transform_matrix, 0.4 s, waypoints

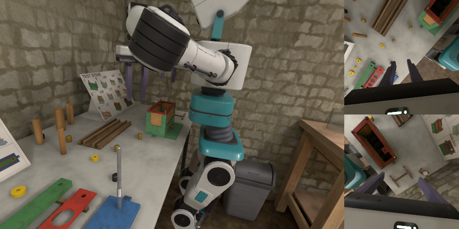R 320 -265 272, 0 0 -100, 68 -73 0, 122. L 320 265 271, 0 0 -100, -74 -67 0, 40. Base. Camera 99 820 430, 14 -93 -34, -98 -19 10
right matrix: 0.733 0.680 0.002 0.320 0.680 -0.733 0.001 -0.265 0.002 0.001 -1.000 0.272; gripper: 0.122
left matrix: 0.672 -0.741 0.002 0.320 -0.741 -0.672 -0.002 0.265 0.003 0.000 -1.000 0.271; gripper: 0.040
base: 0.000 0.000 0.000

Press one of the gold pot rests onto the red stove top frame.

right matrix: 0.733 0.680 0.003 0.320 0.680 -0.733 0.001 -0.265 0.003 0.001 -1.000 0.272
left matrix: 0.634 -0.773 -0.019 0.323 -0.773 -0.634 0.023 0.301 -0.030 0.000 -1.000 0.260
